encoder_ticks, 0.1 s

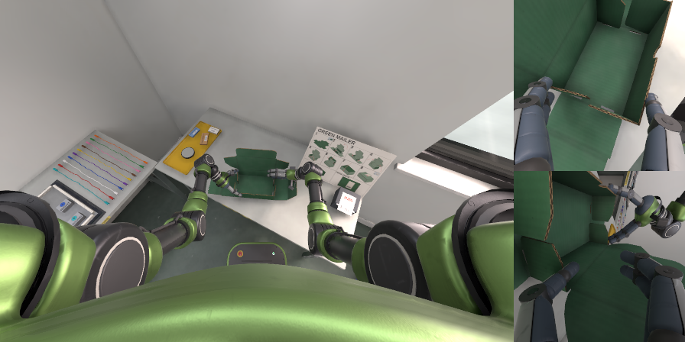R joints 7 6 71 32 -68 -104, 528 -87 122, 17 92 -35, -17 38 91, 59, tips 0 -38 146, 12 38 146, -12 38 146. L joints 4 13 62 35 -109 -7, 498 111 86, 21 -59 -78, -97 -21 -10, 126, tips 0 75 145, 12 -74 147, -12 -74 147. Torso joints 805. Base. Head 0 62. Camera 92 2 992, 47 0 -88, 0 -100 0
2122,2118,2852,2408,1273,865,59,0,-38,146,12,38,146,-12,38,146,2099,2198,2756,2448,806,1970,126,0,75,145,12,-74,147,-12,-74,147,805,0,0,2048,2045,2754

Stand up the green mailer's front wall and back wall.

2125,2126,2819,2417,1278,853,92,0,-71,141,12,38,146,-12,38,146,2092,2299,2566,2440,795,1962,126,0,72,146,12,-74,147,-12,-73,147,804,0,0,2048,2045,2754
